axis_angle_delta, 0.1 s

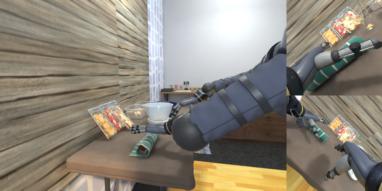R 492 -287 85, 22 10 -97, 89 40 24, 96, tips 15 -12 123, 21 105 124, 4 106 125, -12 107 122, -27 101 104. L 605 -54 13, 47 0 -88, -88 0 -47, 96, tips 122 -1 34, 26 -144 97, 4 -153 102, -18 -145 98, -40 -121 88. Camera 256 674 337, 45 -89 -12, -90 -44 -3

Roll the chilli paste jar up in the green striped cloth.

right position: 0.0 0.0 0.0; thumb: 0.0 0.0 0.0; index: 0.0 0.1 0.0; middle: 0.0 0.0 0.0; little: -0.1 0.3 -0.2
left position: -3.3 -0.5 0.0; thumb: 0.0 0.1 -0.1; index: 0.0 0.0 0.0; middle: 0.0 0.0 0.0; ring: 0.0 0.0 0.0; little: 0.0 -0.1 -0.2
